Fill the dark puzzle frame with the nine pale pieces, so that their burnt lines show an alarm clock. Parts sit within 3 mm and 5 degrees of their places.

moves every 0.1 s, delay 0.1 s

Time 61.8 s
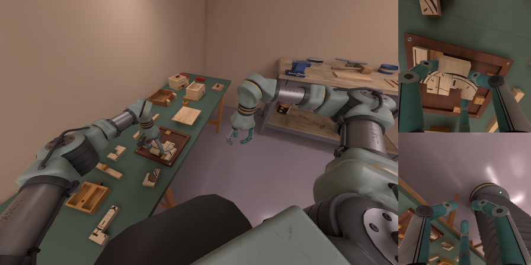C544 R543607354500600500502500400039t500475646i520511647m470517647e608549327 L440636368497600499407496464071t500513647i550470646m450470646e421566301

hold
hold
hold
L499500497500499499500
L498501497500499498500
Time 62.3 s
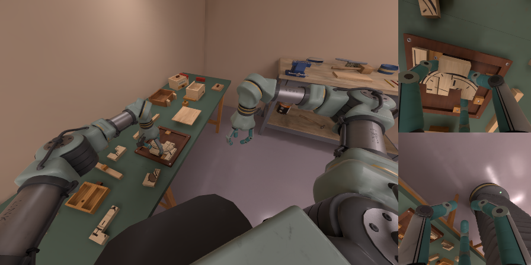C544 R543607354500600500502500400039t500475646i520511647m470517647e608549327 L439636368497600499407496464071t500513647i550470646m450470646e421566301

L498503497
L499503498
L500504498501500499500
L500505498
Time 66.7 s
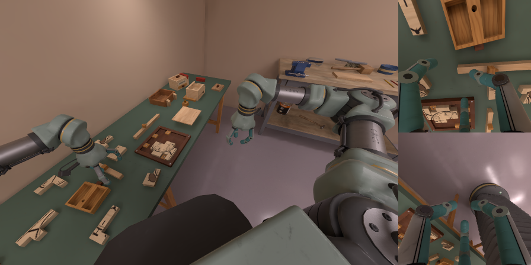C544 R543607354500600500502500400039t500475646i520511647m470517647e608549327 L399626325499600500400499497083t500519646i555468647m443467646e370557261

L441499436499515500500
L441499436500515500500
L441499436500515500500
L441500436500515500500
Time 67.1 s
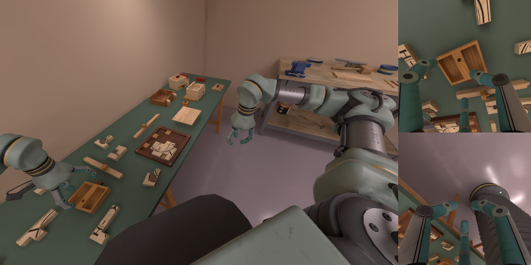C544 R543607354500600500502500400039t500475646i520511647m470517647e608549327 L380626304500600500401500514083t500519646i555468647m443467646e360555237

L442503437500515500500
L447513443500514500500
L455522451500512500500
L470527466
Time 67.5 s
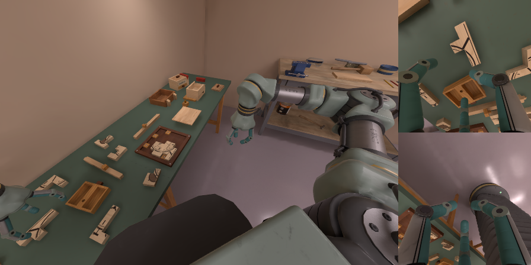C544 R543606355500600500502500400039t500475646i520511647m470517647e608549328 L361627285500600500405500530083t500519646i555468647m443467646e358554215

L484525481
L494517492
L499508498
hold
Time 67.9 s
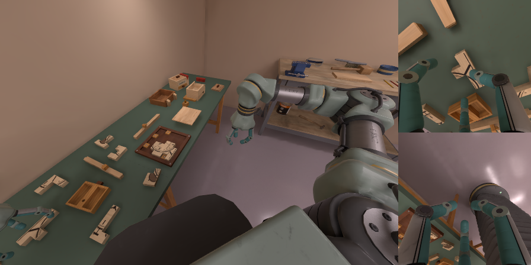C544 R543606355500600500502500400039t500475646i520511647m470517647e608549328 L353635276500600500407500536083t500519646i555468647m443467646e358556209

hold
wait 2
L501499500500501500500
L502499501
hold
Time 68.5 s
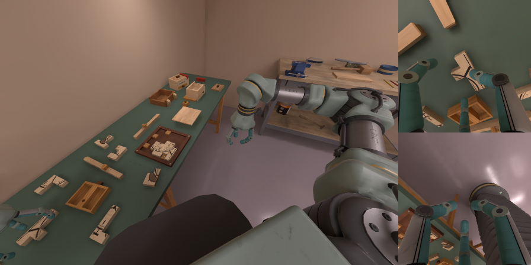C544 R543606355500600500502500400039t500475646i520511647m470517647e608549328 L353636276500600500407500537083t500519646i555468647m443467646e358557209

hold
hold
hold
Lt500508500i489507501m511507501
hold
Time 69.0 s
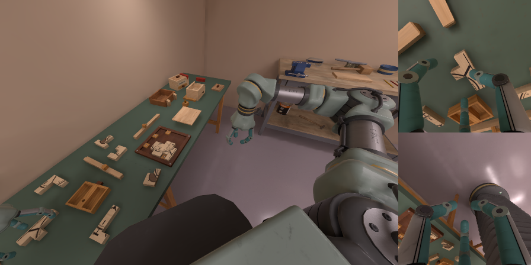C544 R543606355500600500502500400039t500475646i520511647m470517647e608549328 L353636277500600500407500537083t500519646i555468647m443467646e358557209

Lt500509500i489507501m511506501
Lt500510500i489506500m511506500
Lt500509500i489506499m511506499
Li489506499m510506499
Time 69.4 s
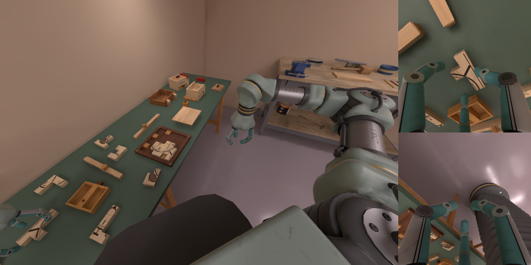C544 R543606355500600500502500400039t500475646i520511647m470517647e608549328 L353636277500600500407500537069t500531646i541476648m457475647e358557209

Li491505499m509505500
Li492505500m507504500
Li493504500m507504500
Li495503500m507504500
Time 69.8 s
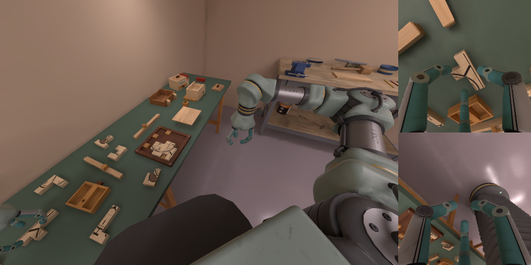C544 R543606355500600500502500400039t500475646i520511647m470517647e608549328 L353636277500600500407500537056t500536646i530483647m467481647e358557209

hold
hold
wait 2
L501502499
L501506500
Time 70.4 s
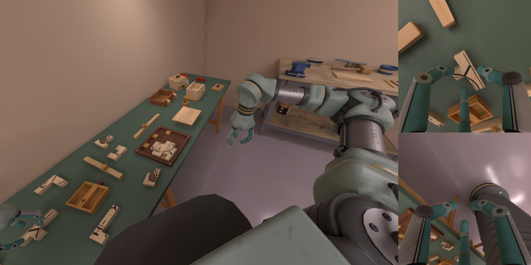C544 R543606355500600500502500400039t500475646i520511647m470517647e608549328 L353636277500600500407500537048t500536646i527485647m473485647e358557209

L500513500
L500518500
L500519499
L501515499
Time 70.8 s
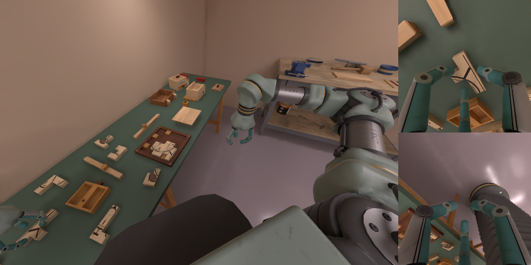C544 R543606355500600500502500400039t500475646i520511647m470517647e608549328 L353640277500600500407500537048t500536646i527485647m473485647e358558210

hold
L501503499
hold
hold
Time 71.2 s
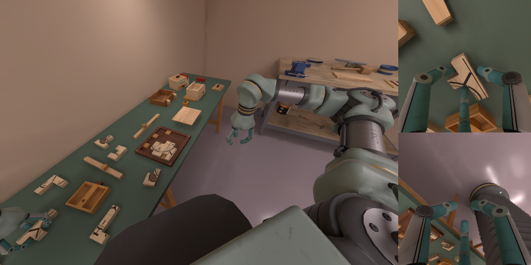C544 R543606355500600500502500400039t500475646i520511647m470517647e608549328 L353644277500600500407500537048t500536646i527485647m473485647e358559211

hold
Lt500491500i494503500m506503500
Li495503501m505503501
Li495503500m505503500
Lt500496500i494504500m506504500
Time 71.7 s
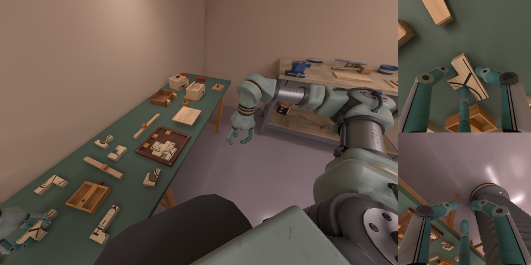C544 R543606355500600500502500400039t500475646i520511647m470517647e608549328 L353644277500600500407500537039t500529647i523487647m477486647e358559211

Lt500496500i493504499m507504499
Lt500495499m506504499
Lt500494499i493505498m507505498
Lt500493498i492506497m508506497
Lt500492497i491507496
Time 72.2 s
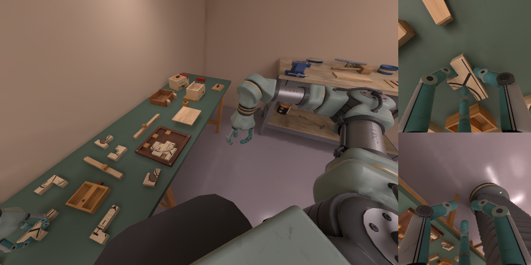C544 R543606355500600500502500400039t500475646i520511647m470517647e608549328 L353644277500600500407500537032t500528647i520488648m480489648e358559211

Lt500491497i490507496m509507496
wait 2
L501492499
L501482500e499490501
L503466501500503500500e499485499
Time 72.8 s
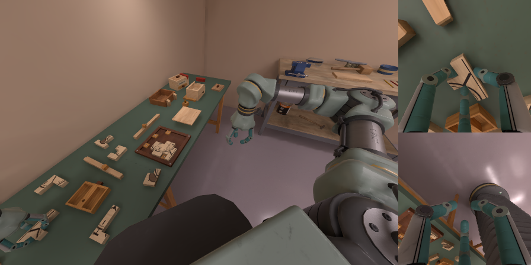C544 R543606355500600500502500400039t500475646i520511647m470517647e608549328 L353644277500600500407500537032t500527647i519489648m480489648e358559211

L506454503500507500500e499482498
L517451508500520500500e499484503
L528457514500533500500e499487510
L539469520500543500500
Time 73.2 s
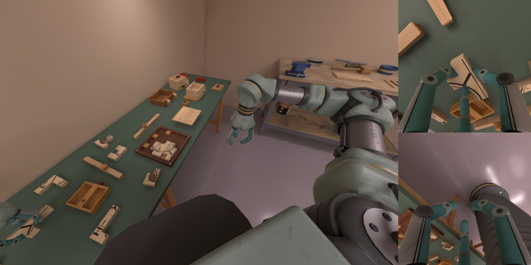C544 R543606355500600500502500400039t500475646i520511647m470517647e608549328 L355632278500600500410500544032t500527647i519489648m480489648e358554210

L546480524500547500500
L549489526500548500500
L551495527500549500500
L552497527500549500500
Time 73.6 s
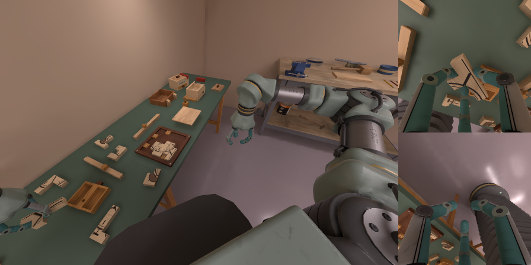C544 R543607355500600500502500400039t500475646i520511647m470517647e608549328 L368624285500600500442500581032t500527647i519489648m480489648e358552217

L552498527500549500500
L552498527500548500500
L551499527500548500500
L552499527500548500500
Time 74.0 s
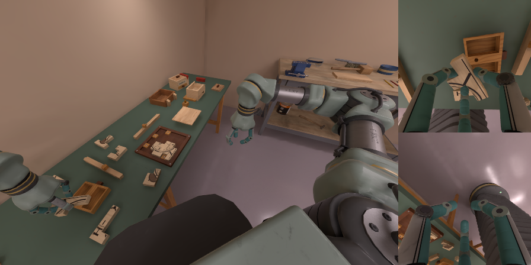C544 R543607355500600500502500400039t500475646i520511647m470517647e608549328 L384624294500600500492500600032t500527647i519489648m480489648e359551230

L551499527501549499500
L551499527501549499500e518492552
L551499527500549499500
L551498527500548500500
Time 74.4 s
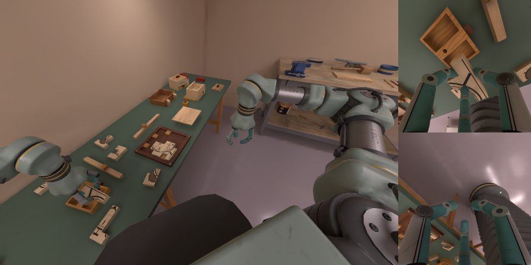C544 R543607354500600500502500400039t500475646i520511647m470517647e608549327 L401624303500600500545500589032t500527647i519489648m480489648e363549246

L551498527500548500500
L551498527501548500500
L551499527501549500500
L551499526500549499500
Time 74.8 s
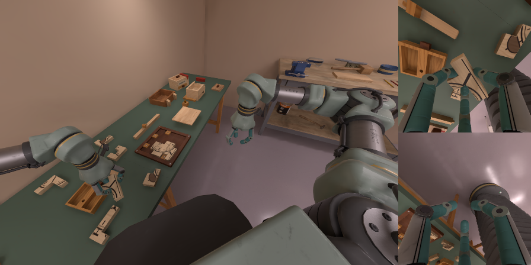C544 R543607354500600500502500400039t500475646i520511647m470517647e608549327 L417624312500600500585500553032t500527647i519489648m480489648e371546263

L551499526500549499500
L550498526500548499500
L549498525501546500500
L541498521501539500500
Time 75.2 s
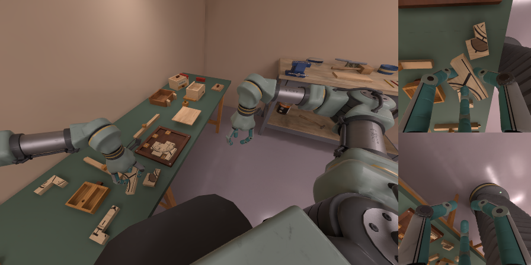C544 R543607354500600500502500400039t500475646i520511647m470517647e608549327 L433624321500600499600500502032t500527647i519489648m480489648e382544277

L531499515501530500500
L518499509500518500500
hold
hold
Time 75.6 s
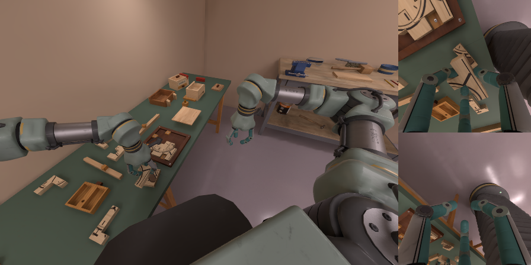C544 R543607354500600500502500400039t500475646i520511647m470517647e608549327 L445624327500600500594500465032t500527647i519489648m480489648e391543286

hold
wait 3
L499499498
L498499498
hold
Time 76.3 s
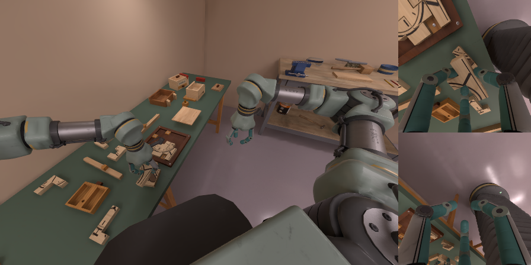C544 R543607354500600500502500400039t500475646i520511647m470517647e608549327 L445624328500600500593500463032t500527647i519489648m480489648e392543287

hold
hold
B501499500
B505495500
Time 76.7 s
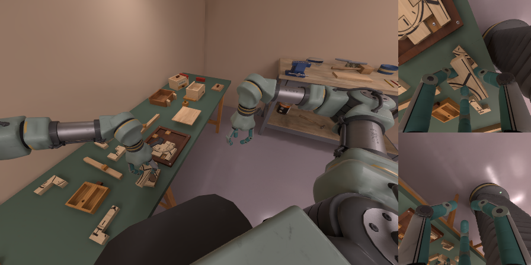C544 R543607354500600500502500400039t500475646i520511647m470517647e608549327 L445624328500600500593500463032t500527647i519489648m480489648e392543287

B513487499
B522478498
B530469498
L503500503 B537462498
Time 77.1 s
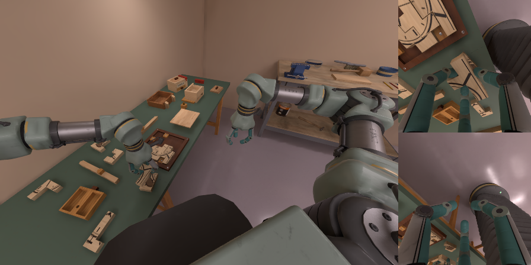C544 R543606356500600501502501400039t500475646i520511647m470517647e608549328 L445624329500600500593500463032t500527647i519489648m480489648e392543287

B543457497
B546454497
B546453497
B544455497
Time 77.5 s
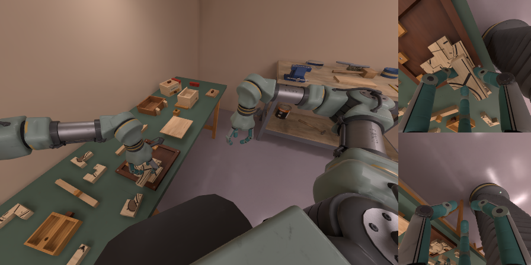C544 R543607355500600500502500400039t500475646i520511647m470517647e606549324 L445624328500600500593500463032t500527647i519489648m480489648e391543283

B541459497
B536464498
B529471498
B520479499
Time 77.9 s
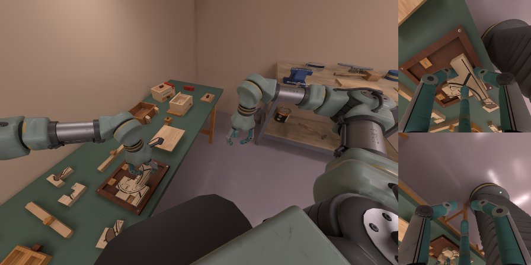C545 R542607354500600500502500400039t500475646i520511647m470517647e606549324 L445624327500600499593500463032t500527647i519489648m480489648e390542283

B511489499
hold
hold
hold
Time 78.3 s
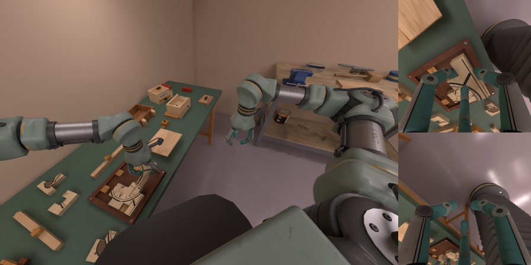C545 R542607353500600500502500400039t500475646i520511647m470517647e607549326 L445624326500600500593500463032t500527647i519489648m480489648e391542285

hold
L501500502500500500500
L501500501
hold
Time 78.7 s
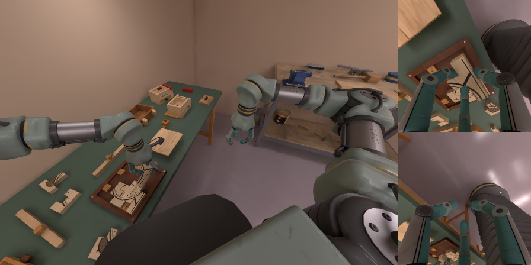C544 R543607354500600500502500400039t500475646i520511647m470517647e608549327 L445624328500600500593500463032t500527647i519489648m480489648e392543287

hold
hold
hold
hold
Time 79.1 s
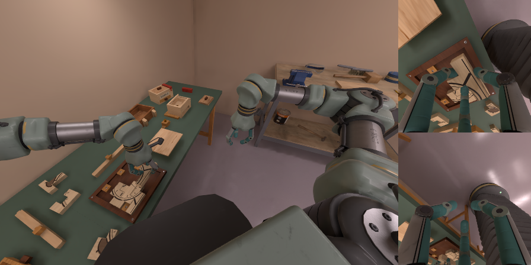C544 R543607354500600500502500400039t500475646i520511647m470517647e608549327 L445624327500600500593500463032t500527647i519489648m480489648e392543287

hold
L500505499
L500512498
L499523498500501500500
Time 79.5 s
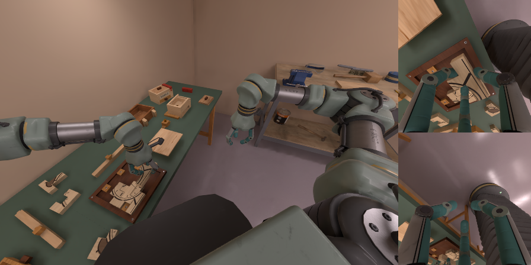C544 R543607354500600500502500400039t500475646i520511647m470517647e608549327 L445625327500600500593500463032t500527647i519489648m480489648e392543287

L499529498
L499528499
L500520499
L500511498
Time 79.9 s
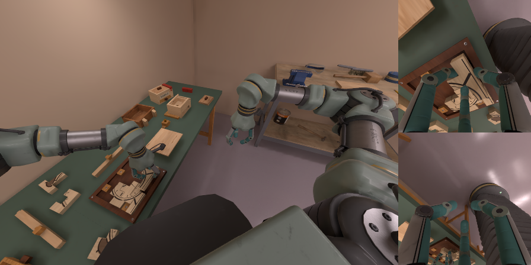C544 R543607354500600500502500400039t500475646i520511647m470517647e608549327 L445634327500600500593500462032t500527647i519489648m480489648e393548288

hold
hold
hold
L499499499
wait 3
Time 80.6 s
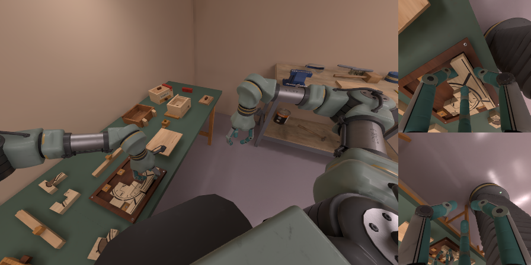C544 R543607354500600500502500400039t500475646i520511647m470517647e608549327 L445636327500600500593500462032t500527647i519489648m480489648e393550288

L499501498
L499502498
L499504498
L499504499
L499505499
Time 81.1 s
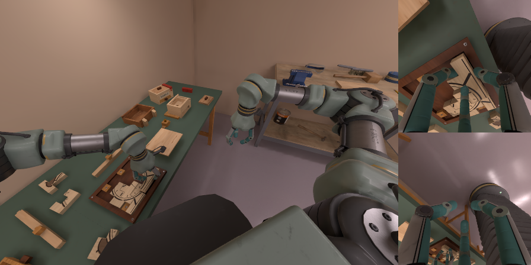C544 R543607354500600500502500400039t500475646i520511647m470517647e608549327 L445637327500600500593500462032t500527647i519489648m480489648e393551288

L499504499
L499504498
L499504498
L499504498
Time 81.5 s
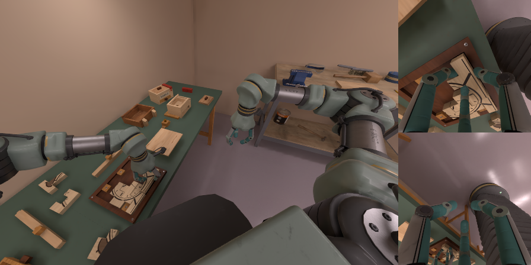C544 R543607354500600500502500400039t500475646i520511647m470517647e608549327 L445638327500600500593500462032t500527647i519489648m480489648e393552288

L499503499
L500502499
L500502499
L501502499
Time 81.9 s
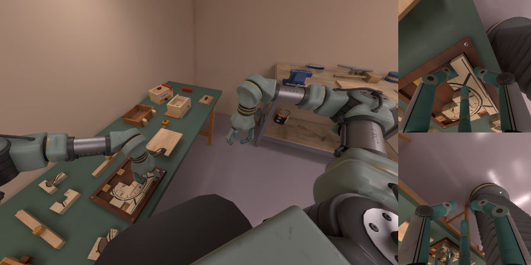C544 R543607354500600500502500400039t500475646i520511647m470517647e608549327 L444640327500600500593500462032t500527647i519489648m480489648e393553288

hold
hold
hold
hold
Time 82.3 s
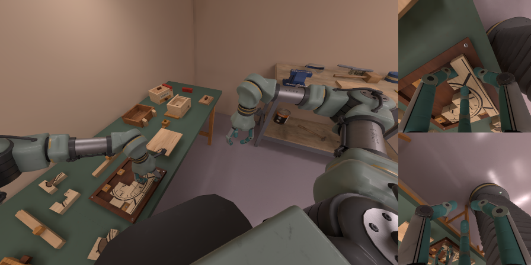C544 R543607354500600500502500400039t500475646i520511647m470517647e608549327 L445641327500600500593500462032t500527647i519489648m480489648e393554288

Lt500510499i506497500m494497500
Lt500508499
Lt500508498i505497499m495497499
Lt500505500i503498500m497497500
Lt500500501i501499499m500499499
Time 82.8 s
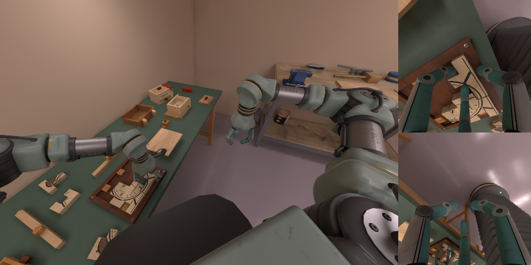C544 R543607354500600500502500400039t500475646i520511647m470517647e608549327 L445641327500600500593500462045t500536646i524486648m475486647e393554288

Lt500498501
Li500500499
Lt500498500
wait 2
L500491499
